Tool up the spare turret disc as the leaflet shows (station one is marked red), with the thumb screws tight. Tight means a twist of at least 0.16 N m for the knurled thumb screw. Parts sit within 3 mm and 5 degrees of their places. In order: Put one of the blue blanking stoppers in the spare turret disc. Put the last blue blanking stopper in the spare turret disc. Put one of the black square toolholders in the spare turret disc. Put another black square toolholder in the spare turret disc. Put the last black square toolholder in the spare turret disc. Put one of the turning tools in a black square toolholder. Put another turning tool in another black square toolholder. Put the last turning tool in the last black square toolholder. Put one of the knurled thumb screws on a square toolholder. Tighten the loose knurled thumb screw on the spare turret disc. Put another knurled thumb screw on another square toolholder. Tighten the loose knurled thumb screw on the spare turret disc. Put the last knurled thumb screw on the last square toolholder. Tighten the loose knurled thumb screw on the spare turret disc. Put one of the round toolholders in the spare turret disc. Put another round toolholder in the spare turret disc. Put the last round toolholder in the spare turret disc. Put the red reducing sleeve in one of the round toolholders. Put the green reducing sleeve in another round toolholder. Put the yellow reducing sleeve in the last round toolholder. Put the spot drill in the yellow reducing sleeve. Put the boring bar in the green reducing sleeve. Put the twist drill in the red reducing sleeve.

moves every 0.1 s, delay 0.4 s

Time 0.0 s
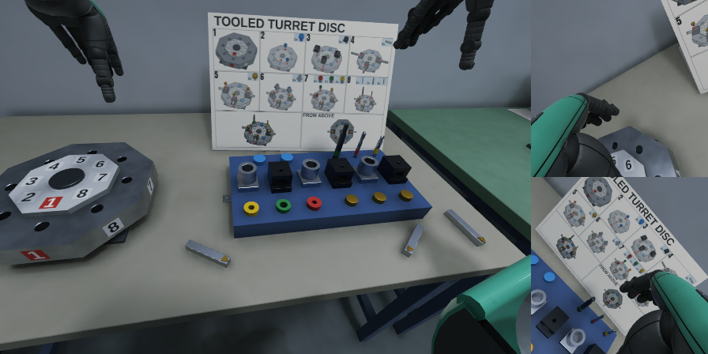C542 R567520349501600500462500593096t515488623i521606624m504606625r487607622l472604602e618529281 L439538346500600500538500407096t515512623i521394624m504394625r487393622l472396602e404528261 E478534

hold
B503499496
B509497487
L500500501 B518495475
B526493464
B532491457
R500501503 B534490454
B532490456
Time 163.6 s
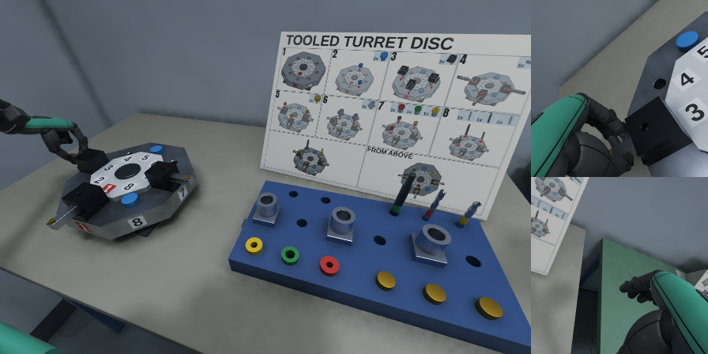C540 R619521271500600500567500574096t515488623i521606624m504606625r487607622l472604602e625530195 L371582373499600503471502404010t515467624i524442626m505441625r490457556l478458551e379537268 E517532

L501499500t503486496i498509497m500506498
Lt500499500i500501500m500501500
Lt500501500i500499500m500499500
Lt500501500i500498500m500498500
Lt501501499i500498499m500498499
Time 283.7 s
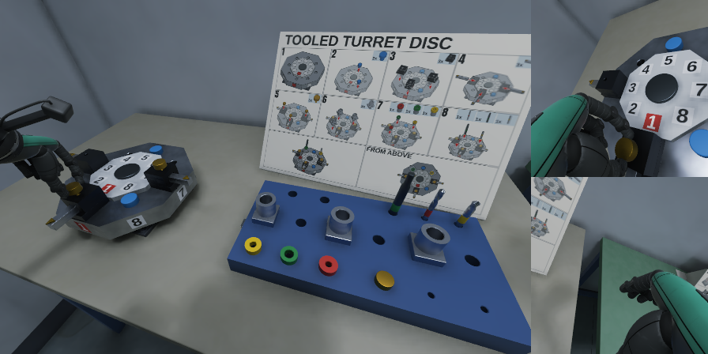C540 R619521272500600500567500574096t515488623i521606624m504606625r487607622l472604602e624530195 L400572333500600500546500411005t503468624i529441626m507455569r490458563l478459556e374535235 E517532

Lt513508500i487492500
Lt517506500i484494500
Lt513502499i489499499
Lt507495499i496506499
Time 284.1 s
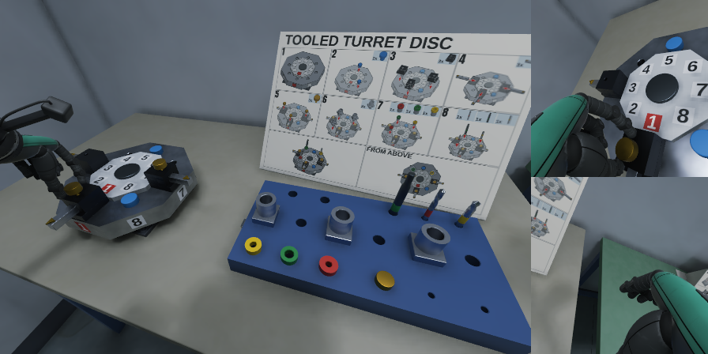C540 R619521272500600500567500574096t515488623i521606624m504606625r487607622l472604602e625530195 L400572333500600500546500411008t499470624i532438626m507455569r490458563l478459556e374535234 E517532

Lt502488498i500512498
Lt501486498i502514498
Lt498487497i502513497
Lt497488497
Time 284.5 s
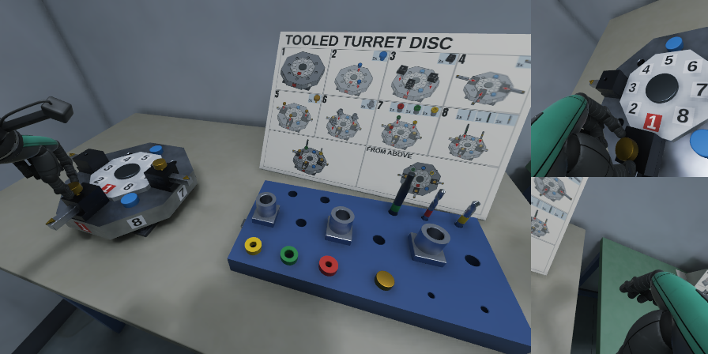C540 R619521272500600500567500574096t515488623i521606624m504606625r487607622l472604602e625530195 L400572333500600500546500411017t517476624i515432625m507455569r490458563l478459556e374535234 E517532

Lt496487497i503513496
Lt495486497i504513496
Lt495485497i505513496
Lt496484497i505514496
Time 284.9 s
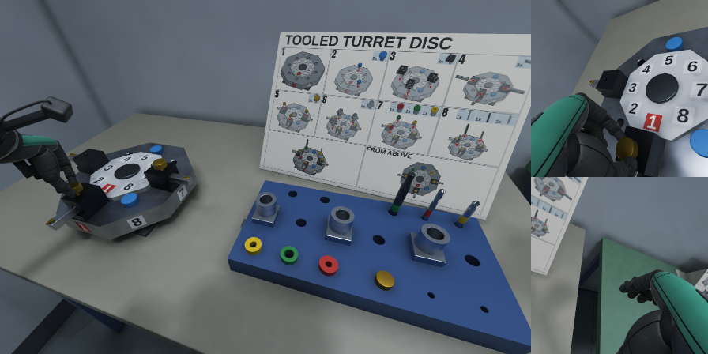C540 R619521272500600500567500574096t515488623i521606624m504606625r487607622l472604602e624530195 L400572333500600500546500411012t516473624i516436626m507455569r490458563l478459556e374535234 E517532

Lt498483497i504515496
Lt499483497
Li499514496
Lt496498500i503501500
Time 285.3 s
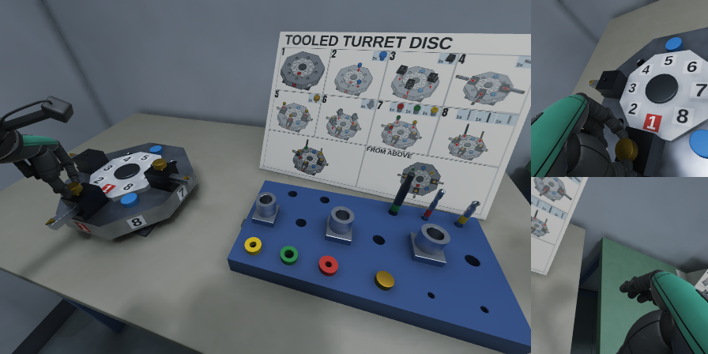C540 R619521272500600500567500574096t515488623i521606624m504606625r487607622l472604602e624530195 L400572333500600500546500411010t509471624i523437626m507455569r490458563l478459556e374535235 E517532

Lt495501500i504499500
Lt497502500i503497500
Lt502505500i497494500
L500500500t510508500i490492500
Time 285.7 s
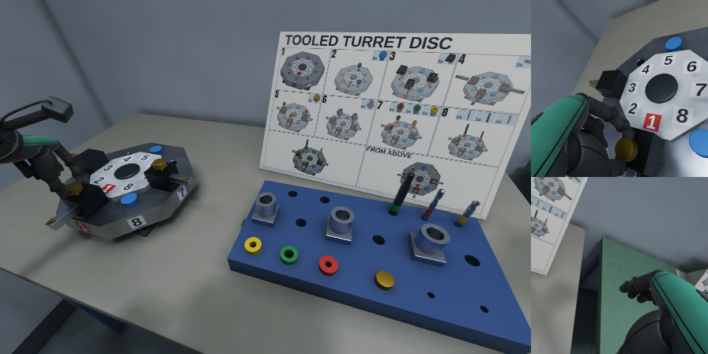C540 R619521272500600500567500574096t515488623i521606624m504606625r487607622l472604602e624530195 L400572333500600500546500411004t502467624i530441626m507455569r490458563l478459556e374535235 E517532

Lt516508500i485493500
Lt515504500i487497500
Lt509498499i493503499
Lt503490498i498510498
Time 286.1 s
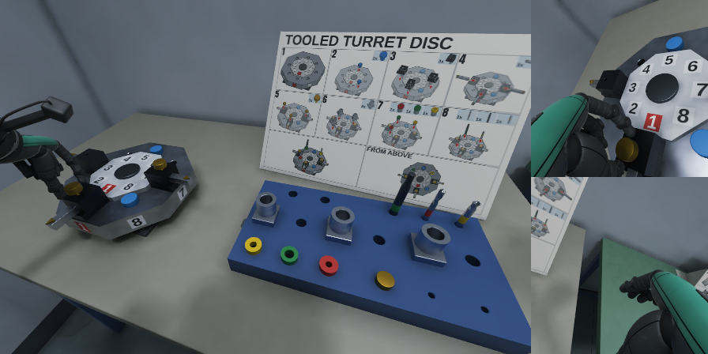C540 R619521272500600500567500574096t515488623i521606624m504606625r487607622l472604602e625530195 L400572333500600500546500411012t503472624i528435626m507455569r490458563l478459556e374535234 E517532

Lt501486497i501514497
Lt498487498i502513498
Lt497488497i502512497
Lt496487497i503512497
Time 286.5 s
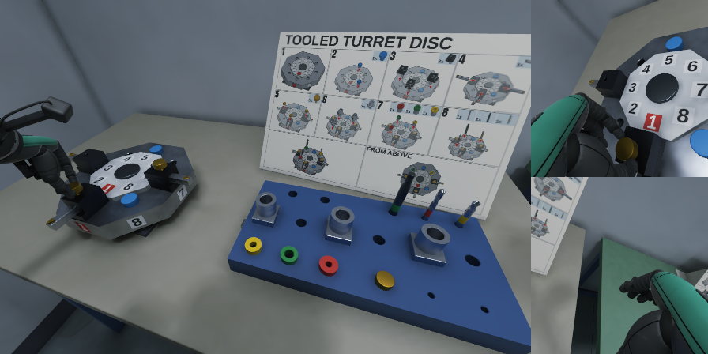C540 R619521272500600500567500574096t515488623i521606624m504606625r487607622l472604602e625530195 L400572333500600500546500411014t517474624i515435625m507455569r490458563l478459556e374535234 E517532

Lt496487497i504512496
Lt496486497i505513496
Lt496484497i505513496
Lt497484497i504514496
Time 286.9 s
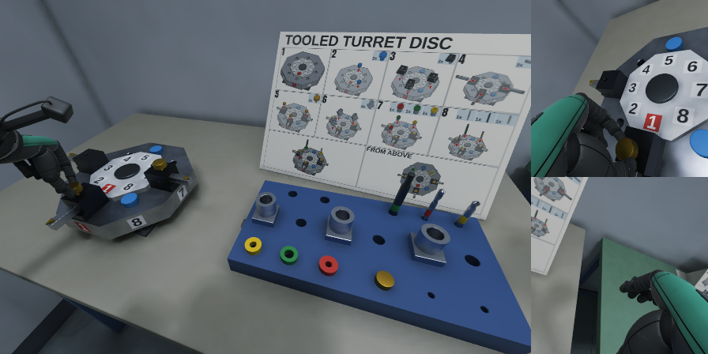C540 R619521272500600500567500574096t515488623i521606624m504606625r487607622l472604602e624530195 L400572333500600500546500411012t515473624i516436626m507455569r490458563l478459556e374535235 E517532

Lt498483498i502515497
hold
Lt496496500i503503500
Lt496500499i504499499
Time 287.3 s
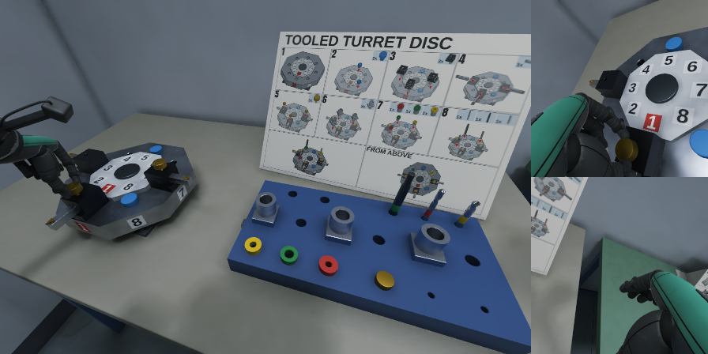C540 R619521272500600500567500574096t515488623i521606624m504606625r487607622l472604602e624530195 L400572333500600500546500411009t507471624i525438626m507455569r490458563l478459556e374535235 E517532

L499501500t496501499i504498499
Lt500504500i500496500
Lt507507500i493493500
Lt514508500i486492500
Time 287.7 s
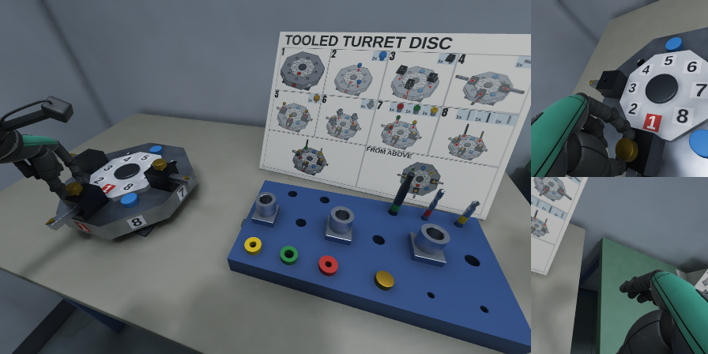C540 R619521272500600500567500574096t515488623i521606624m504606625r487607622l472604602e624530195 L400572333500600500546500411005t501468624i530441626m507455569r490458563l478459556e374535235 E517532

Lt516506500i485494500
Lt511501500i490500500
Lt505493499i496507499
Lt502487498i501514498
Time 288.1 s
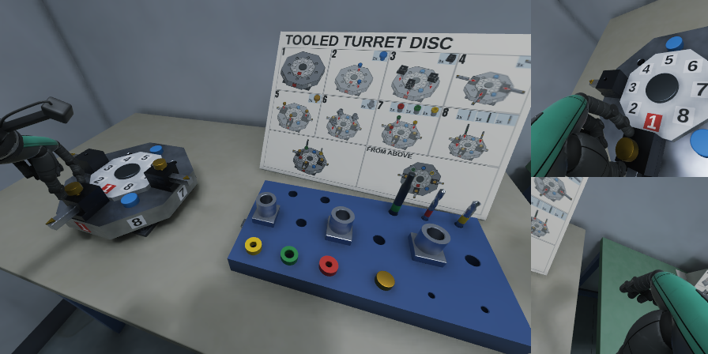C540 R619521272500600500567500574096t515488623i521606624m504606625r487607622l472604602e624530195 L400572333500600500546500411014t507474624i525434626m507455569r490458563l478459556e374535234 E517532

Lt501486497i502514497
Lt498488497
Lt497488497i503512496
Lt496487497i504512496
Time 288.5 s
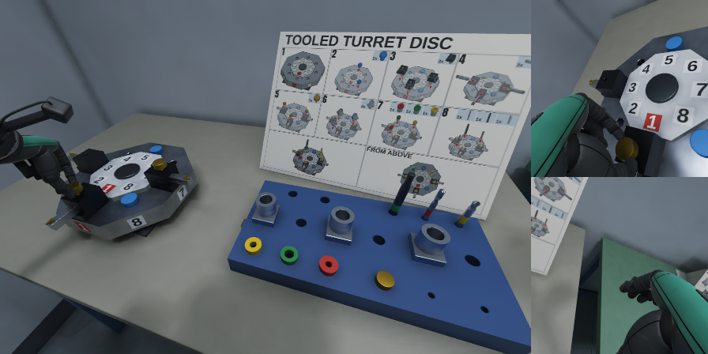C540 R619521272500600500567500574096t515488623i521606624m504606625r487607622l472604602e625530195 L400572333500600500546500411013t517473624i515435625m507456569r490458563l478459556e374535234 E517532

Lt496486497i505513496
Lt496485497i505513496
Lt497484497i504514496
Lt498484498i502515497
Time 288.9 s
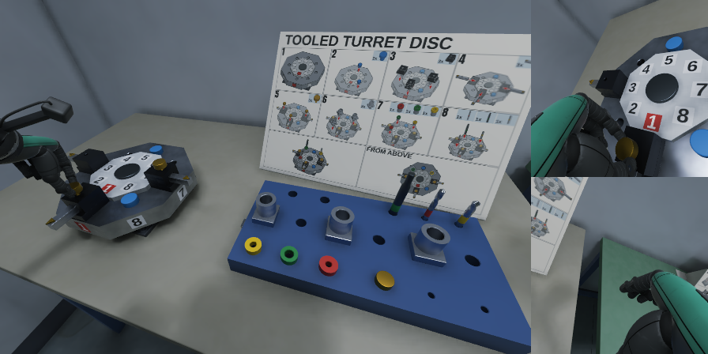C540 R619521272500600500567500574096t515488623i521606624m504606625r487607622l472604602e624530195 L400572333500600500546500411012t514473624i517436625m507455569r490458563l478459556e374535234 E517532

Lt500484498
Li498514496
Lt496498499i503501499
Lt495501499i505498499
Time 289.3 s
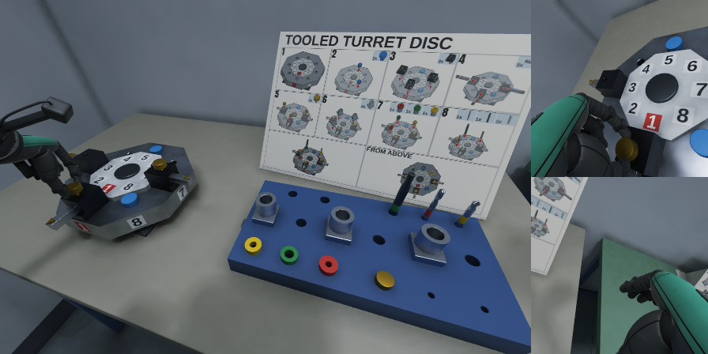C540 R619521272500600500567500574096t515488623i521606624m504606625r487607622l472604602e624530195 L400572333500600500546500411008t506470624i527439626m507455569r490458563l478459556e374535234 E517532

Lt497503500i502496500
Lt503506500i496494500
Lt511508500i488492500
Lt516507500i484494500
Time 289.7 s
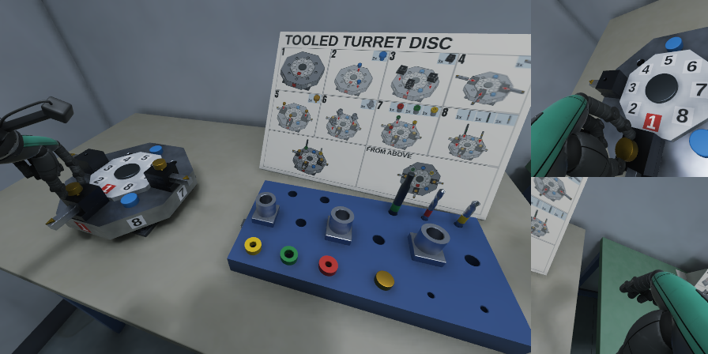C540 R619521272500600500567500574096t515488623i521606624m504606625r487607622l472604602e624530195 L400572333500600500546500411005t501468624i531441625m507455569r490458563l478459556e374535235 E517532

Lt514503500i488498500
L500500500t508496499i494504499
Lt503489498i499511498
Lt501486497i502514497
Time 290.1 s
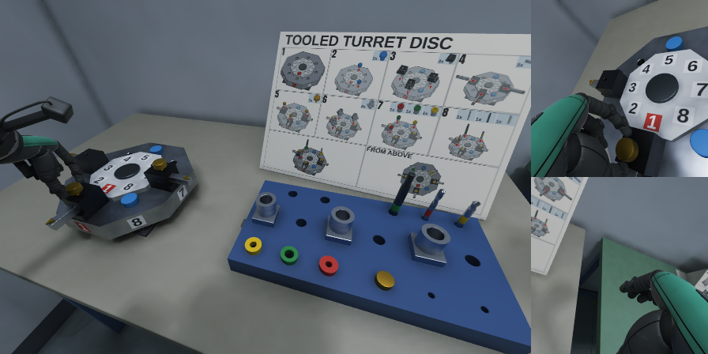C540 R619521272500600500567500574096t515488623i521606624m504606625r487607622l472604602e624530195 L400572333500600500546500411017t510475624i521432625m507455569r490458563l478459556e374535234 E517532

Lt498487498i502513498
Lt497488497
Lt496487497i503512497
Lt496486497i505513496
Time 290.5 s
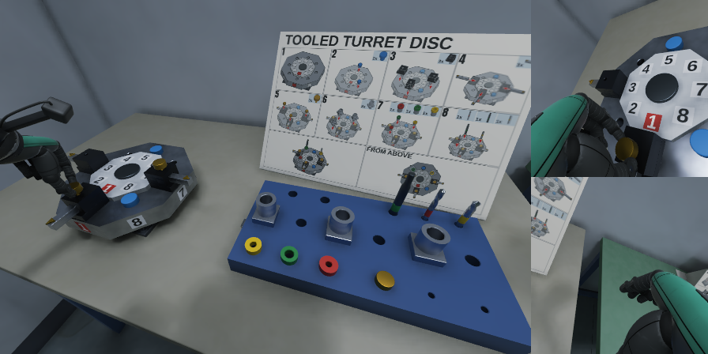C540 R619521272500600500567500574096t515488623i521606624m504606625r487607622l472604602e625530195 L400572333500600500546500411013t517473624i516436625m507456569r490458563l478459556e374535234 E517532

Lt495485497i505513496
Lt496484497i504514496
Lt498483497i503514496
Lt499483497i502515496
Lt501484498
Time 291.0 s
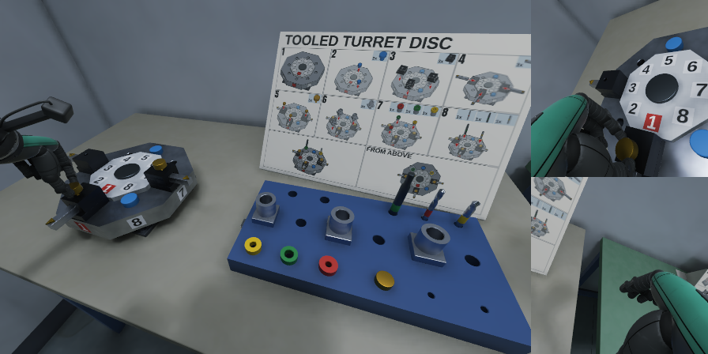C540 R619521272500600500567500574096t515488623i521606624m504606625r487607622l472604602e624530195 L400572333500600500546500411012t512473624i520436626m507455569r490458563l478459556e374535234 E517532

Lt497497500i503502500
Lt496501500i504499500
Lt496502500i503497500
Lt501505500i499495500
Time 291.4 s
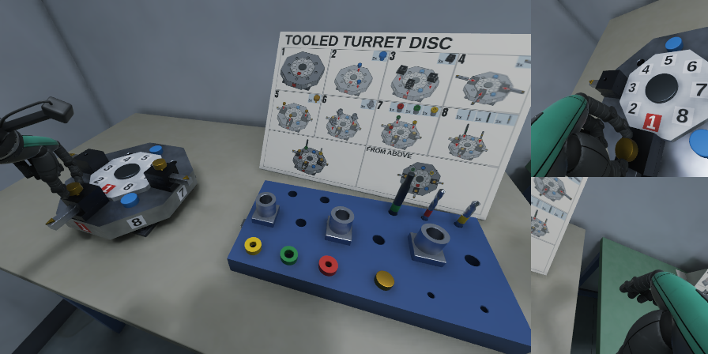C540 R619521272500600500567500574096t515488623i521606624m504606625r487607622l472604602e624530195 L400572333500600500546500411005t504468624i528440626m507455569r490458563l478459556e374535235 E517532

Lt508508500i491492500
Lt515508500i485493500
Lt516505500i485495500
Lt510499499i491502499
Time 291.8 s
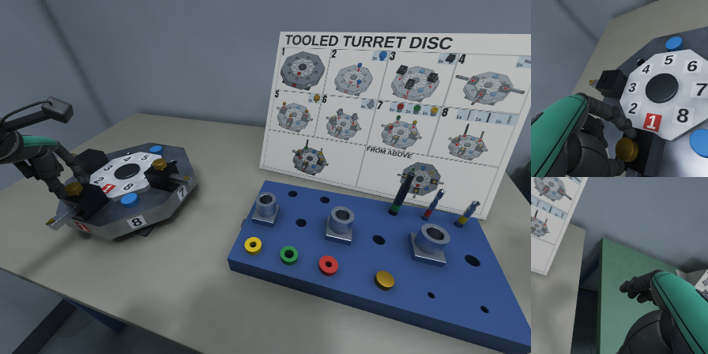C540 R619521272500600500567500574096t515488623i521606624m504606625r487607622l472604602e625530195 L400572333500600500546500411006t499469624i532439626m507455569r490458563l478459556e374535234 E517532

Lt505492498i498509498
Lt501486497i501514497
Lt498487498i502513498
hold
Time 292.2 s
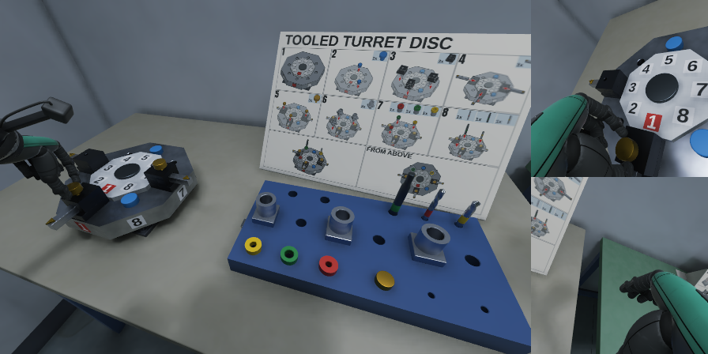C540 R619521272500600500567500574096t515488623i521606624m504606625r487607622l472604602e624530195 L400572333500600500546500411018t515476624i516431626m507455569r490458563l478459556e374535234 E517532

Lt497487497i503512497
Lt496487497i504513496
Lt495486497i505513496
Lt496485497i505513496
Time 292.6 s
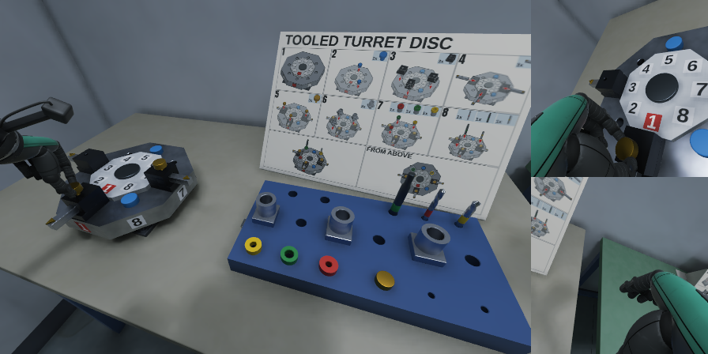C540 R619521272500600500567500574096t515488623i521606624m504606625r487607622l472604602e624530195 L400572333500600500546500411013t517473624i515436626m507456569r490458563l478459556e374535234 E517532

Lt497484497i504514496
Lt498483497i502514496
Lt500484498i500515497
Lt496496500i503503500
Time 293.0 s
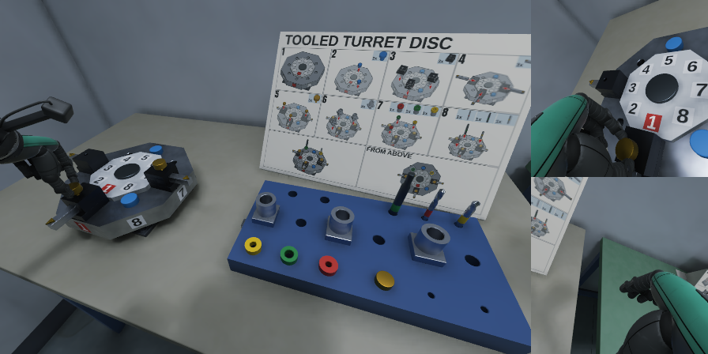C540 R619521272500600500567500574096t515488623i521606624m504606625r487607622l472604602e624530195 L400572333500600500546500411012t511473624i520437626m507455569r490458563l478459556e374535234 E517532

Lt496499500i504500500
Lt495501499i504498499
Lt499503500i502497500
Lt505507500i495493500
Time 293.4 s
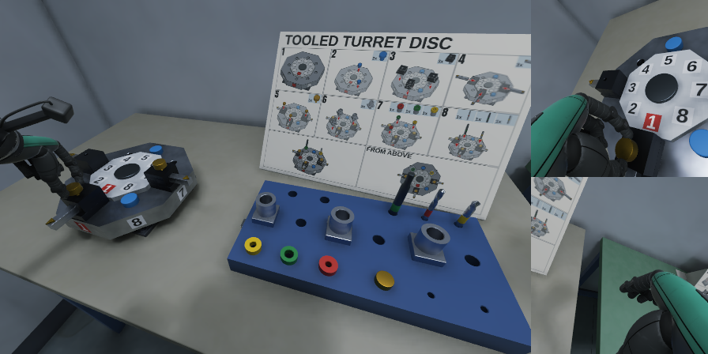C540 R619521272500600500567500574096t515488623i521606624m504606625r487607622l472604602e624530195 L400572333500600500546500411005t503468624i528441626m507455569r490458563l478459556e374535235 E517532

Lt513508500i487492500
Lt517506500i484494500
L500500500t513502500i489499500
Lt506495499i495506499
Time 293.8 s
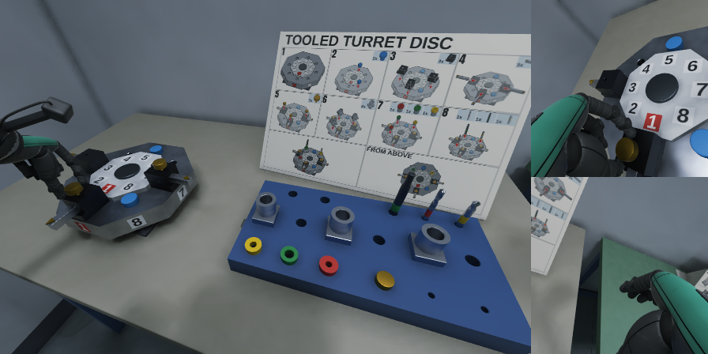C540 R619521272500600500567500574096t515488623i521606624m504606625r487607622l472604602e625530195 L400572333500600500546500411008t499470624i532438626m507455569r490458563l478459556e374535234 E517532

Lt502488498i500513498
Lt501486497i502514497
Lt498487497i502512497
Lt497488497
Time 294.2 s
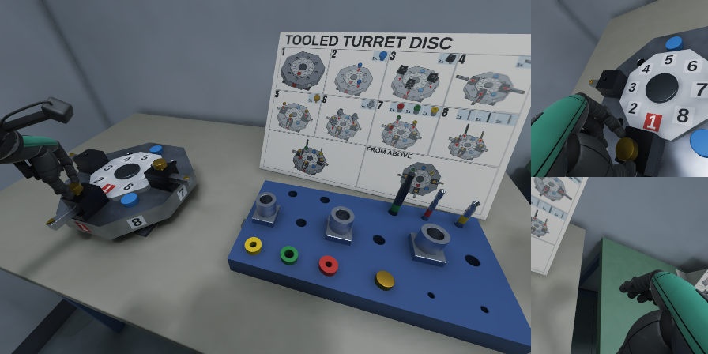C540 R619521272500600500567500574096t515488623i521606624m504606625r487607622l472604602e625530195 L400572333500600500546500411017t517476624i516432626m507455569r490458563l478459556e374535234 E517532

Lt496487497i504512496
Lt496486497i505513496
Lt495485497i505513496
Lt497484497i504514496
